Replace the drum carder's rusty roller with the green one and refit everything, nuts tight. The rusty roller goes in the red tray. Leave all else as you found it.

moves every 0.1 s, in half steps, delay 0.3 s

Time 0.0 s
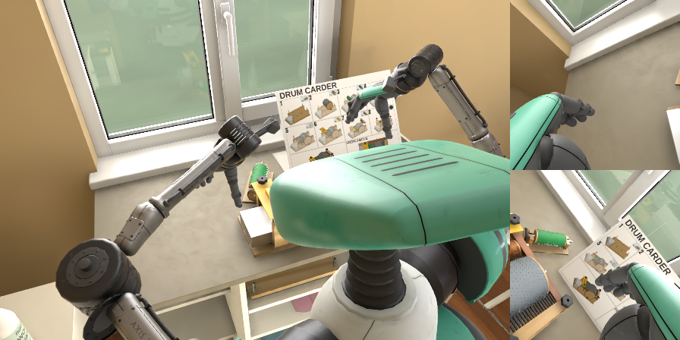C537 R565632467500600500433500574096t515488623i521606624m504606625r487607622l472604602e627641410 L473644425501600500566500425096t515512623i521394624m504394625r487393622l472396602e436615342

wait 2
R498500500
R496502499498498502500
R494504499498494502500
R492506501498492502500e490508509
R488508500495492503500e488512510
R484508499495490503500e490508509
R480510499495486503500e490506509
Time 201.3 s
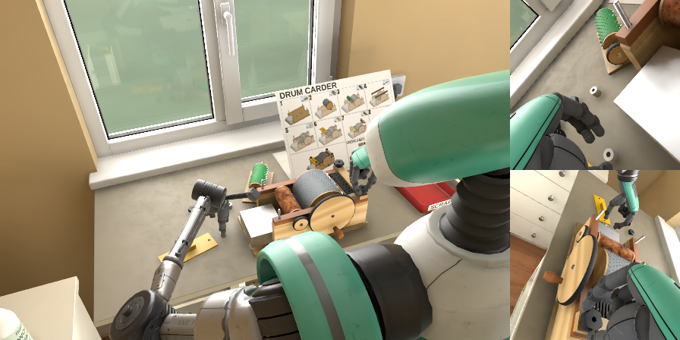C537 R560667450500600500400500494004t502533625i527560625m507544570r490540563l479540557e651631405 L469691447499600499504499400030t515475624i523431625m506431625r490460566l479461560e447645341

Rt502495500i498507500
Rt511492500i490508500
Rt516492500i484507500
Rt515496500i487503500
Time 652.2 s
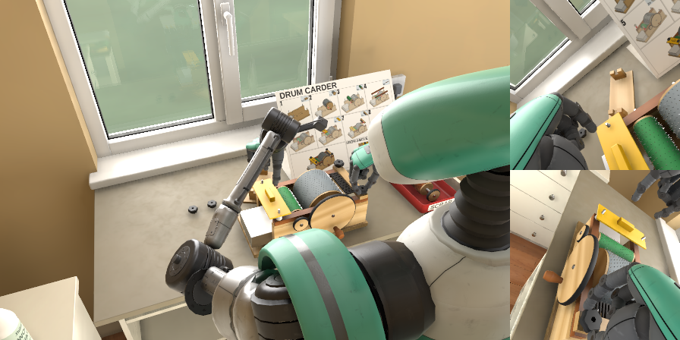C537 R560667449500600501400500492007t505532624i524563625m507545570r491541563l479540556e653622406 L503652450499600499531499405035t515488624i515419625m507457574r490459566l479461560e466642366

Rt497499500i504503500
Rt495502500i505499500
Rt494504500i505496500
Rt495505500i504496500
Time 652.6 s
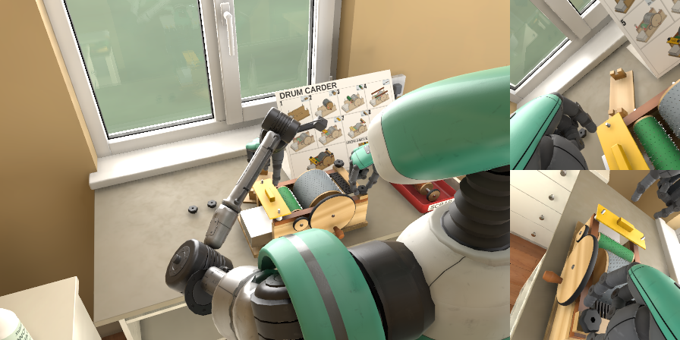C537 R560667450500600501400500492013t503529624i527569625m507545570r491541563l479540556e653622406 L502652450499600499531499405035t515488624i515419625m507457574r490459566l479461560e466642366

Rt500506499i501495499
Rt505508499i497492498
Rt509510499i494490498
Rt510507500
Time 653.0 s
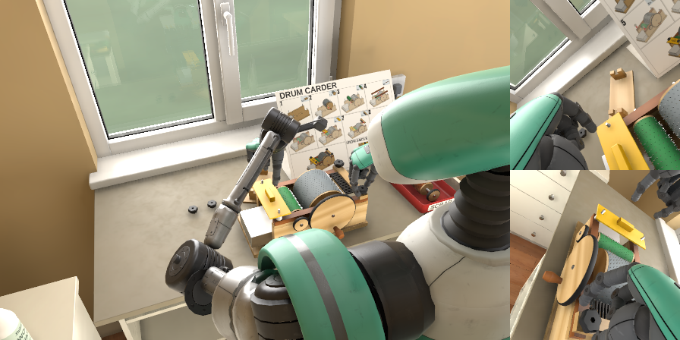C537 R560667450500600501400500492005t497534624i532564625m507545570r491541563l479540556e653622406 L503652450499600499531499405035t515488624i515419625m507457574r490459566l479461560e466642366

Ri496495499
hold
hold
Ri497495498
hold
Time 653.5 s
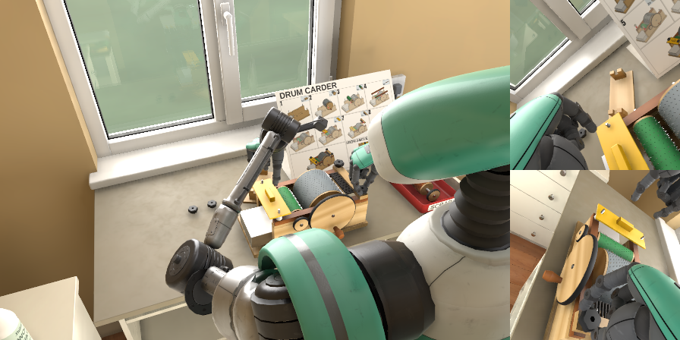C537 R560667450500600501400500492002t500536624i528560625m507545570r491541563l479540556e653622406 L503652450499600499531499405035t515488624i515419625m507457574r490459566l479461560e466642366

Rt509506499
hold
hold
Rt507509499i497494498
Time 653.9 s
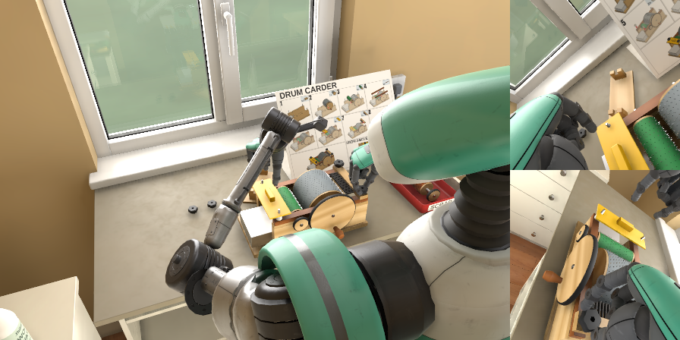C537 R560667450500600501400500492002t500535624i528561625m507545570r491541563l479540556e653622406 L503652450499600499531499405035t515488624i515419625m507457574r490459566l479461560e466642366

Rt503505500i499497499
Rt499500500i502503500
Rt498497500i504505500
Rt501495500i501506500
Rt507493500i495507500
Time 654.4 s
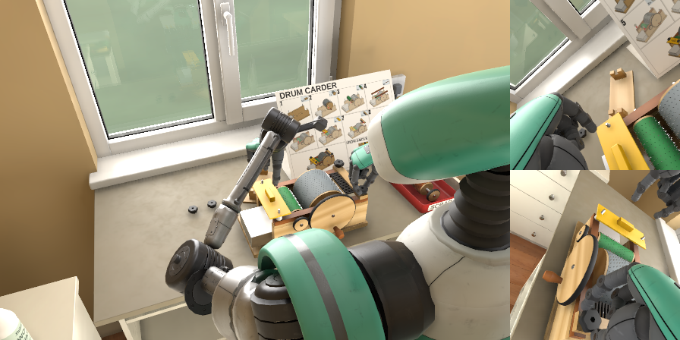C537 R560667450500600501400500492003t500535624i528561625m507545570r491541563l479540556e653622406 L503652450499600499531499405035t515488624i515419625m507457574r490459566l479461560e466642366

Rt512493500i489507500
Rt513495500i487505500
Rt499501500i501499500
Rt502498501i497499501m500499503r500500502l500500501
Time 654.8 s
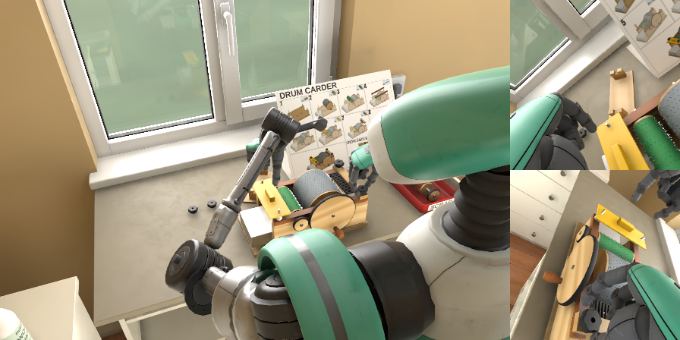C537 R560667449500600501400500492013t503529624i526569625m507545570r491541563l479540556e653622406 L502652450499600499531499405035t515488624i515419625m507457574r490459566l479461560e466642366

Rt504497500i496499500m500499504r500499503l500499503
Ri495500500r499500502
R500490500i498499500r499500502
R500476500r500500501
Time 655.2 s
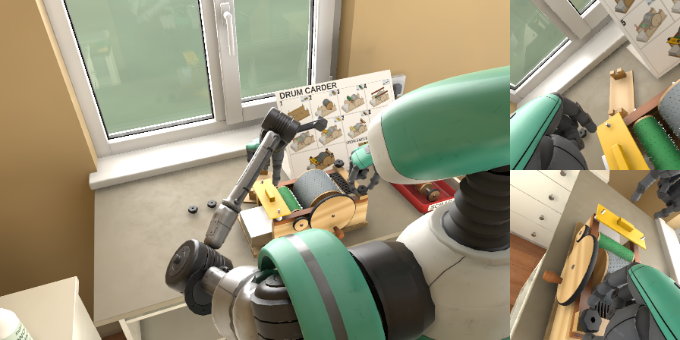C537 R560667450500600501400500492017t510526625i519571626m507544572r491541564l479540557e653622406 L503652450499600499531499405035t515488624i515419625m507457574r490459566l479461560e466642366

R500468500i499500500
R500470500
R498480500
hold
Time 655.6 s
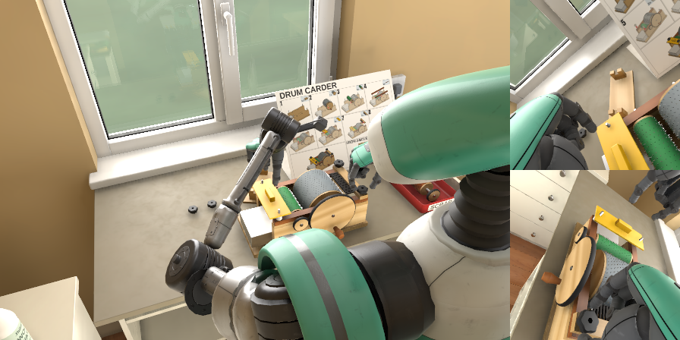C537 R560664450500600501400500492019t515523624i516570626m507544574r490540566l478539559e653620407 L503652450499600499531499405035t515488624i515419625m507457574r490459566l479461560e466642366

R500498500
hold
hold
R500500498t500498501i500503501m500500502
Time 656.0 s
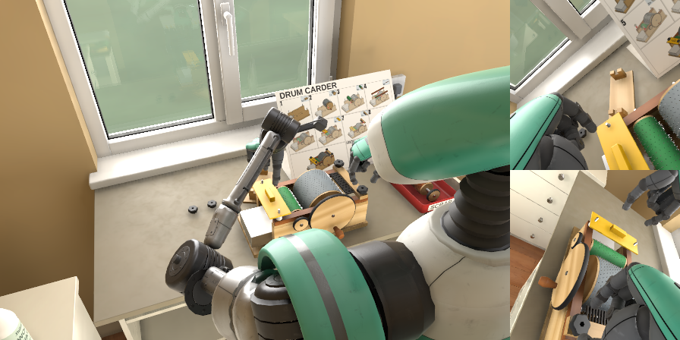C537 R560660450500600501400500492019t515523624i515571625m507544574r490540566l478539559e653620407 L503652450499600499531499405035t515488624i515419625m507457574r490459566l479461560e466642366

Rt500489502i500509502m499502516
Rt501481502i502521502m498519539
Rt501472499i504525499m498544546
Ri508522497m500553533
Rt500486497m502538511
Rt500492498i504509498m502518501
